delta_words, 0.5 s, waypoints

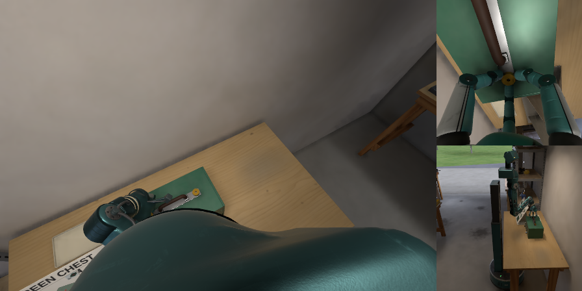R -237 704 165, 0 100 0, -26 0 -97, 24, tips 0 -22 152, 17 10 152, -16 9 152. Base. Head -26 57. Camera 876, 0 84 54, 100 0 0

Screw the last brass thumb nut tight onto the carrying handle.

R right 0 ccw 7 open 6t500499500i503502501m496503501 B500500500
